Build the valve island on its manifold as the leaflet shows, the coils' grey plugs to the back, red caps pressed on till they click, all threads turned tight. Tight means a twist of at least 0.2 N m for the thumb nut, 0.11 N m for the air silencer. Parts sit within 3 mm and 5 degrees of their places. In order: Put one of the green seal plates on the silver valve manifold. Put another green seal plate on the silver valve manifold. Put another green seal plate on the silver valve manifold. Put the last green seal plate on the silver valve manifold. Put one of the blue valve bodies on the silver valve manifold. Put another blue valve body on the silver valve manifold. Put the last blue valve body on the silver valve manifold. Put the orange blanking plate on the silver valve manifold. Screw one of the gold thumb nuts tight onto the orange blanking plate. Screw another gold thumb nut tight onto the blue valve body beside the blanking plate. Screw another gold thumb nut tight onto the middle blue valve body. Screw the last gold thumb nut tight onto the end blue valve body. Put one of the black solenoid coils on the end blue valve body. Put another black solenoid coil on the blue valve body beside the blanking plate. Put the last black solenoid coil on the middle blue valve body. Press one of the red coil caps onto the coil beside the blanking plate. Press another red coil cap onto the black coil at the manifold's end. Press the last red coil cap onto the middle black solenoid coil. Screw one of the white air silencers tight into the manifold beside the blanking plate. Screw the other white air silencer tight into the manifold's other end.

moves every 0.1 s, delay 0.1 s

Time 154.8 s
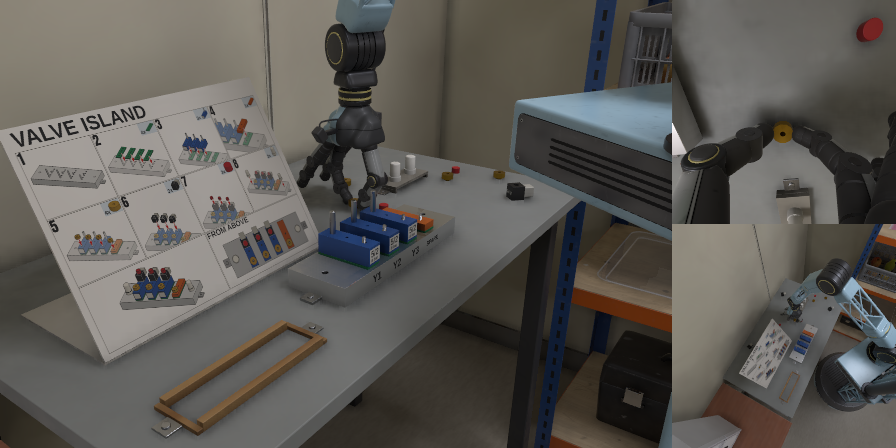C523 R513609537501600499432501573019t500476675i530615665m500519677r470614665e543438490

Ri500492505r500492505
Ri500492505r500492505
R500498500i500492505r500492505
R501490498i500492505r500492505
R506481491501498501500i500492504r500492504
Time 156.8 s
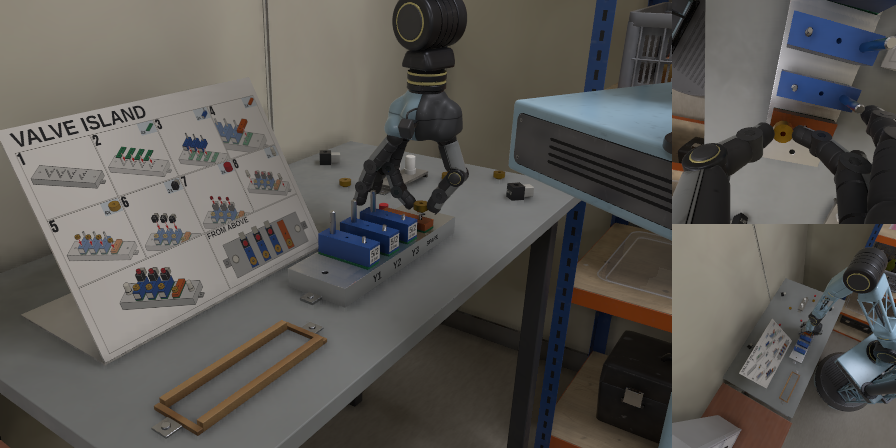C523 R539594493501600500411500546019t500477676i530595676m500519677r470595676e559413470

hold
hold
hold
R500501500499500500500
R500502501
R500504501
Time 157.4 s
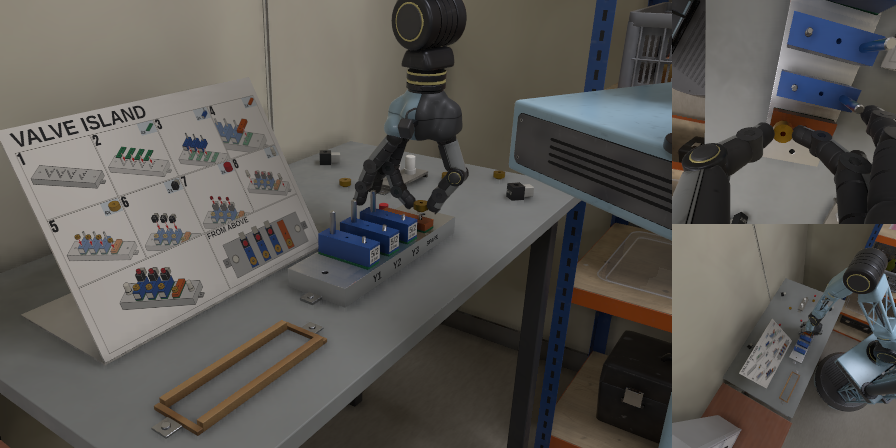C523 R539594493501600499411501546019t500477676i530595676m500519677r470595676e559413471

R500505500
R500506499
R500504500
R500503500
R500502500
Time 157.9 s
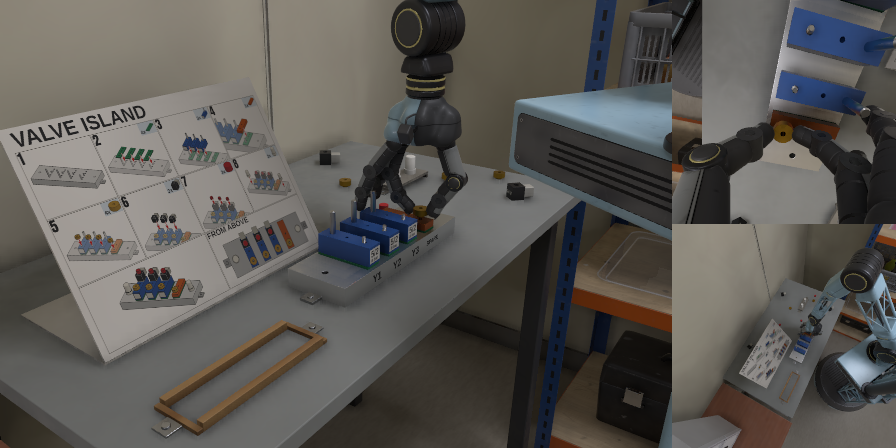C523 R538596493501600499411501546019t500477676i530595676m500519677r470595676e558415473

R500502500
R500500500
hold
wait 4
R500500501500512500500m500491497
R500500501500524500500t500503499m500496499
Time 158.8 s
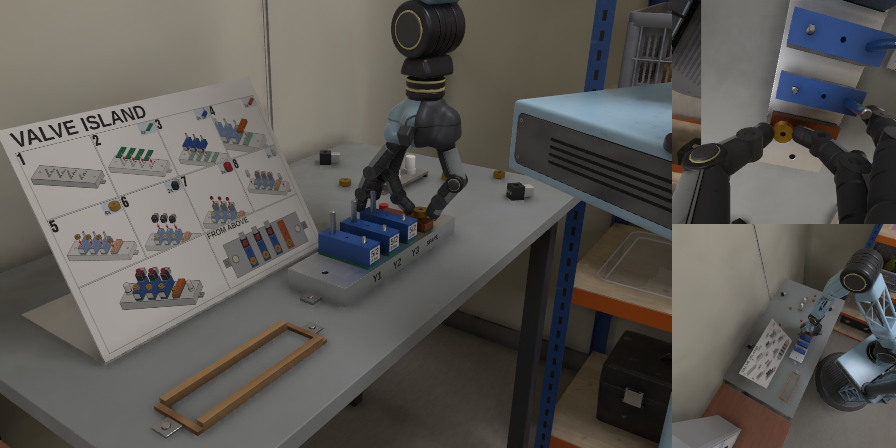C523 R539597493501600499413501550019t500476676i530595676m500519677r470595676e557415473

R500500500500531500500t500499500m500500501
R500500499500529500500m500501500
R502501494500519500500
R504502490500508500500t500499500
R510502497t500499500m500499499
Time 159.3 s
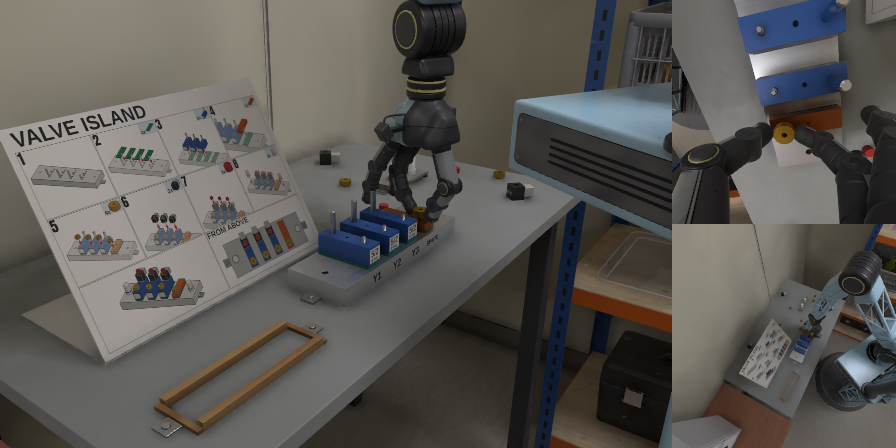C523 R539597492500600499439501579026t500475676i530595676m500525679r470595676e555415470

R513501508t500501500
R508501515t500501500m500492498
R497501514m500492498
R485500504i500508496m500498500r500509496
R481500494i500516491m500502501r500517491
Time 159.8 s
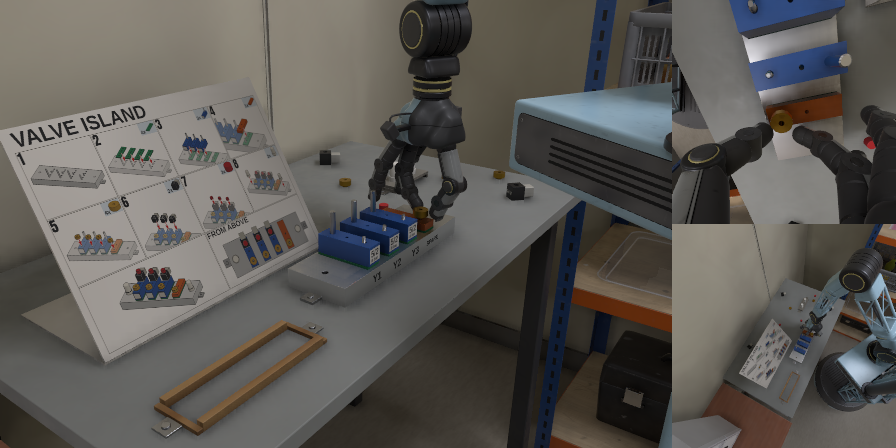C523 R540597496501600499439501579022t500474676i530597675m500519677r470597675e556416473

R483499486t500501500i500516491r500517490
R490500484t500504499i500512493r500512492
R504500487t500505498i500507496
R515500495t500503499i500506496m500501500r500505497
R519500506t500501500i500507495r500507495
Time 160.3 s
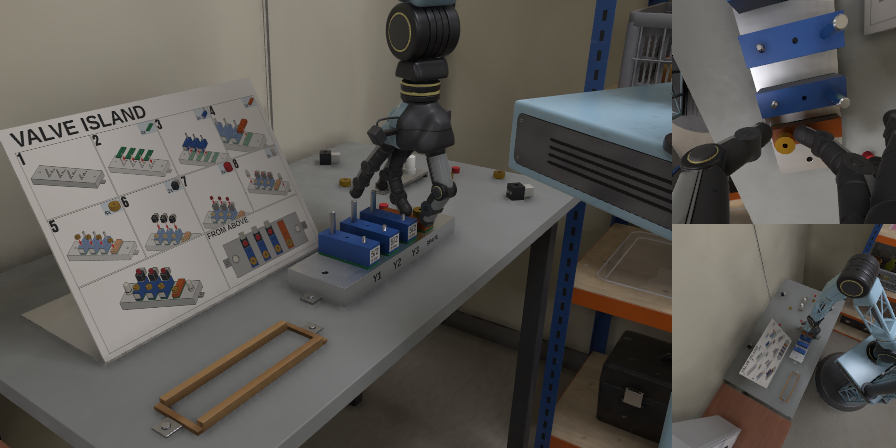C523 R538597490500600499439501579026t500475676i530615665m500524679r470615664e554415469

R518500514i500506495
R509500516
R497500514i500502498m500494498
R484500505i500503498m500498500r500502498
R480500494i500503497r500503497
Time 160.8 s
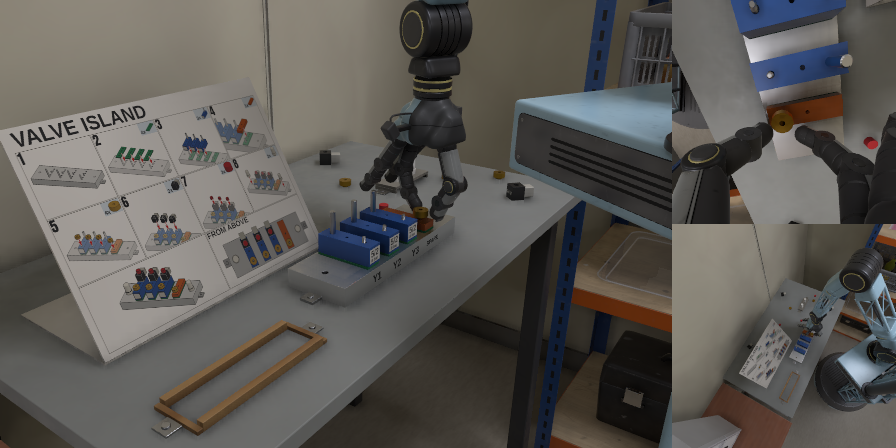C523 R540597496501600499439501579025t500474676i530619662m500522678r470621660e556416473

R483500486i500505496m500501500
R490500483
R504500488t500505498
R515499495t500503499
R520500506t500501499r500501500
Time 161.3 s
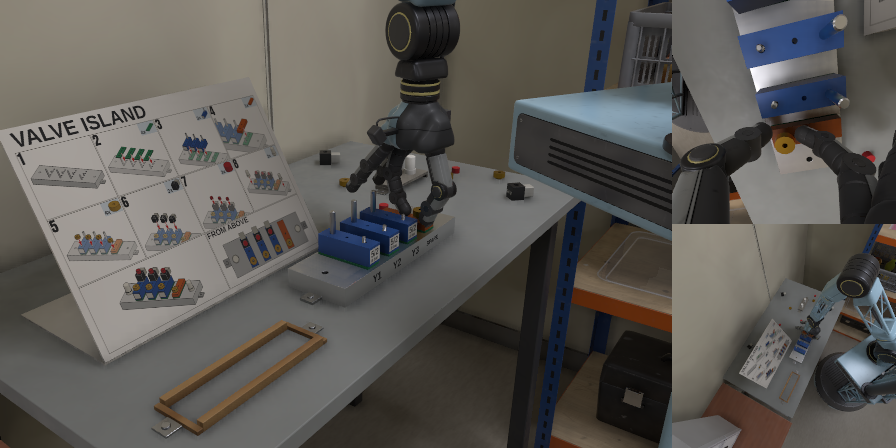C523 R538597490501600499439501579026t500475676i530624658m500525678r470624658e554415469

R517501514i500501499m500498500
R509501516m500494499
R497500514t500499500m500494499
R485499504m500498500
R480500494
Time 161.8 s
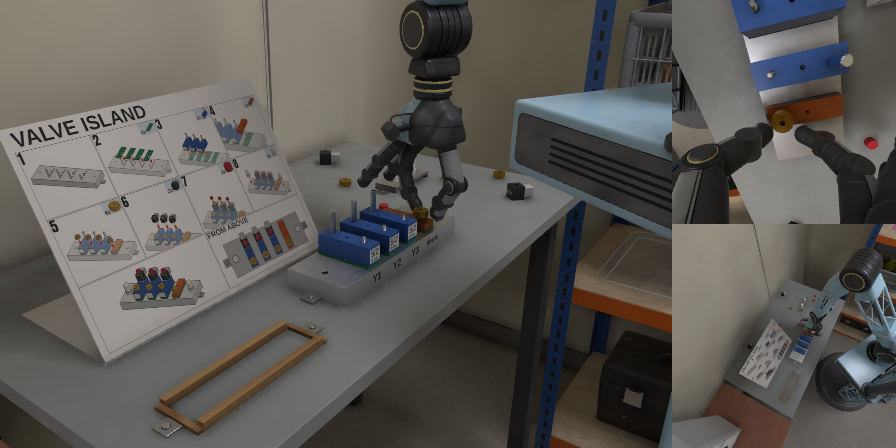C523 R540597496501600499439501579025t500474676i530625657m500522678r470624657e557416473

R483500486t500501500m500501500
R490500484
R504500487t500506499
R515499494t500503500
R519500506t500501500
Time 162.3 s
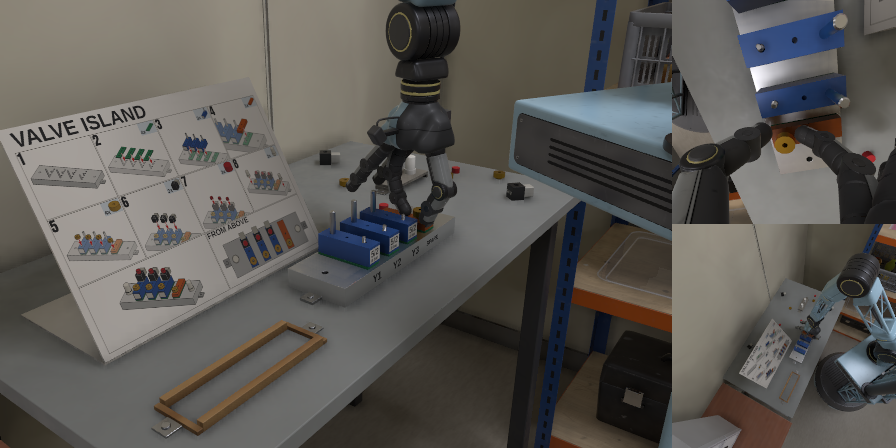C523 R538597490501600499439501579026t500475676i530625657m500525678r470624657e554415470

R517500514
R509500517m500494499
R497500514m500494499
R485500505m500498500
R481500494
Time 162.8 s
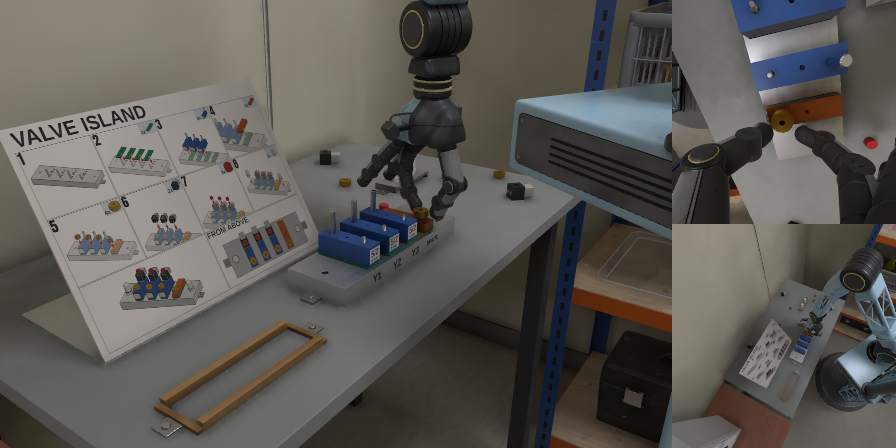C523 R540597496501600499439501579025t500474676i530625657m500522678r470624657e557416473

R483500486
R489500483
R503500487t500505499
R515499494
R520500506t500501500
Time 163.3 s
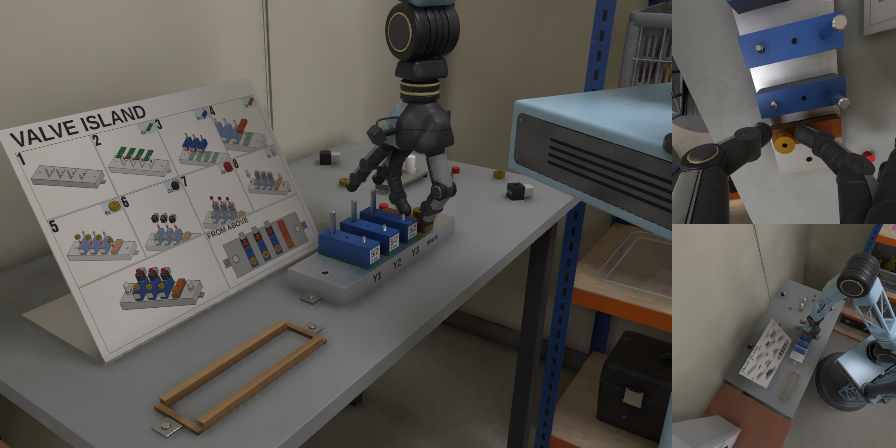C523 R538597490501600499439501579026t500475676i530625657m500525679r470624657e554415470

R518501514
R509501517m500494498
R497500514m500494498
R485500505m500498499
R481500494
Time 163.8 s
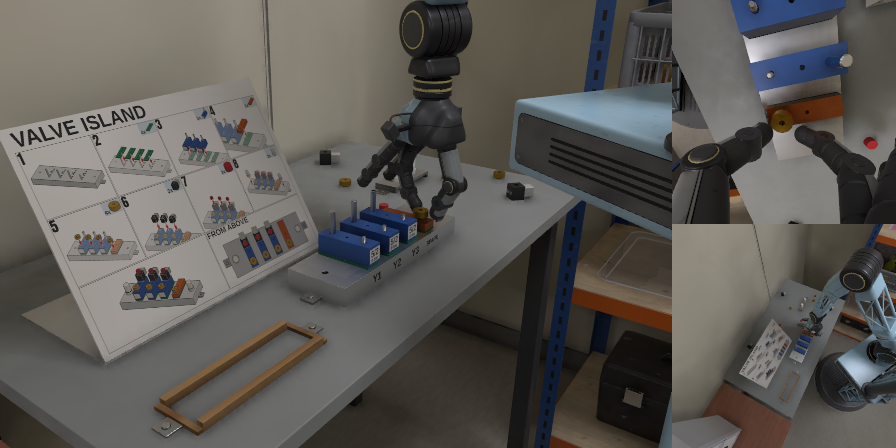C523 R540597496501600499439501579025t500474676i530625657m500522678r470624657e557416474

R483500486m500501501
R489500483t500504499
R503500487t500505498
R515499495t500503499
R520500506t500501500
